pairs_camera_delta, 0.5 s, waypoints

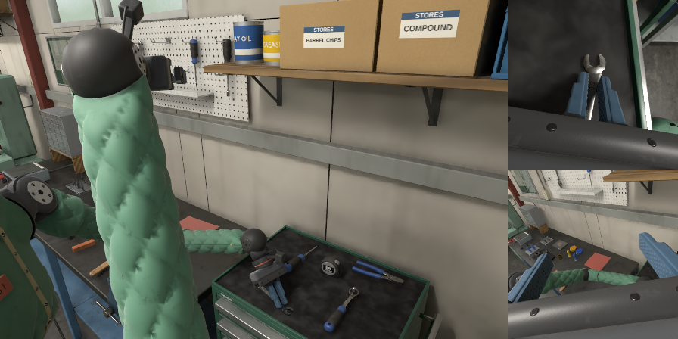R -188 -159 591, -7 -20 98, 100 -7 6, 110. L 86 424 1068, 42 89 -20, -80 25 -54, 14. Camera 824, -4 -92 -39

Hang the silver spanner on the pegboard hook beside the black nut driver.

R: position x=+0 y=+0 z=+0 rotation rx=+0.1 ry=+0.0 rz=+0.0 | L: position x=-56 y=-146 z=-43 rotation rx=+4.1 ry=+5.5 rz=-2.3 grip=-14
